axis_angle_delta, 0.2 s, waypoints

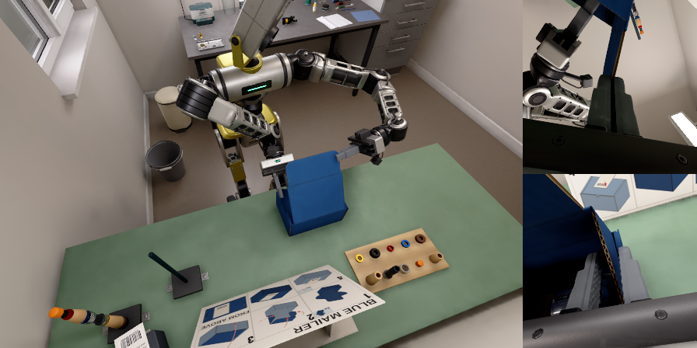R 479 -57 150, 88 -11 -47, -14 -99 -3, 20. L 480 121 250, 1 -99 -14, 81 -8 58, 2. Base. Camera 833 -267 828, -55 20 -81, 39 92 -3

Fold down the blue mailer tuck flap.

right position: -6.5 0.3 1.1; rotation: 0.70 0.65 0.29 7.0; gripper: 0.8
left position: -0.1 0.1 0.0; rotation: -0.04 -1.00 0.01 2.8; gripper: 0.0
base: 0.0 0.0 0.0
